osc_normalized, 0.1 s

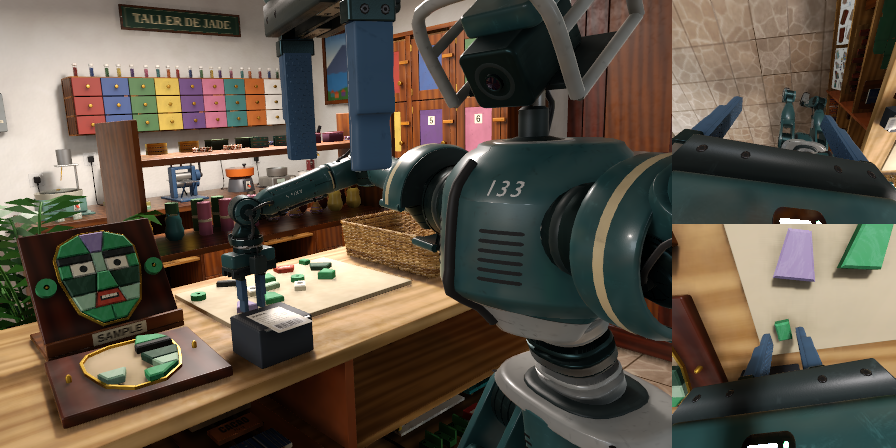R 312 -546 52, 0 0 -100, -92 -39 0, 33. L 409 252 423, 0 0 -100, 0 -100 0, 110. Base. Camera 528 572 438, -35 -92 -19, -93 36 -5

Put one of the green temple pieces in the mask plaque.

[0.006, 0.002, -0.038, 0.000, 0.000, 0.000, 0.40, 0.000, 0.000, 0.000, 0.000, 0.000, 0.000, -1.00, 0.000, 0.000, 0.000]
